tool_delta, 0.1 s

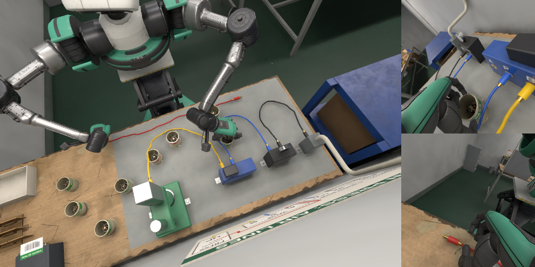R -523 771 308, -31 95 -10, -32 -1 95, 14, tips 17 27 106, 17 67 108, 7 44 74, -10 40 66, -22 39 60. L 50 752 289, 0 100 0, -100 0 -8, 37, tips 14 -12 115, 15 -84 117, 7 -44 64, -9 -41 57, -22 -41 52. Base. Camera 1609, -7 92 39, 100 8 0

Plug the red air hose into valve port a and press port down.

R500500500500500500501t500500500i499501500m500500499r500500500l500500500 L500499481500500500509t501507509i500494509m500501506r500500504l500501504
